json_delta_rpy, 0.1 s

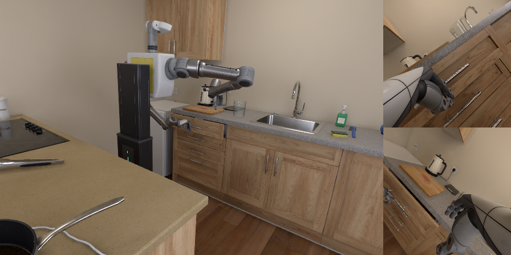R 547 -227 1054, 17 5 -98, 95 27 18, 71, tips 11 7 134, 25 94 136, 7 95 135, -11 95 131. L 613 95 766, 55 -13 -83, -80 19 -56, 0, tips 17 -44 134, 25 -55 135, 6 -53 134, -11 -53 131. Base. Camera -1046 -1164 1400, 77 57 -28, 60 -80 4

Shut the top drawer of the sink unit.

{"left": {"position": {"x": 5.3, "y": -0.3, "z": 0.0}, "rotation": {"roll": 0.0, "pitch": -0.1, "yaw": 0.3}}}
